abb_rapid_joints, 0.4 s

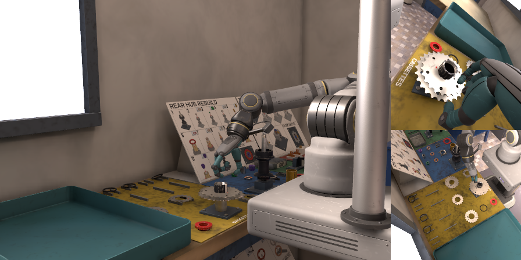R joints 94 76 90 135 -49 55 -44, 331 28 882, -12 4 -99, 28 96 0, 23, tips 13 15 91, 13 65 91, 5 37 62. Torso joints 531. Camera -255 859 1147, 64 -76 -13, -77 -64 -1
MoveAbsJ [93.9,75.9,89.6,134.6,-49.4,54.7,-44.1], vmax, fine, tool0;
g_MoveTo 23.3;
Set_thumb [13.1,14.6,90.6];
Set_index [13.4,64.5,91.2];
Set_middle [5.4,36.5,62.0];
Set_torso [531.0];

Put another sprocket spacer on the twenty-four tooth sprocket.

MoveAbsJ [77.4,75.2,91.8,129.9,-46.9,56.6,-44.5], vmax, fine, tool0;
g_MoveTo 28.1;
Set_thumb [13.1,10.8,90.6];
Set_index [13.4,66.5,91.3];
Set_middle [5.4,36.5,62.2];
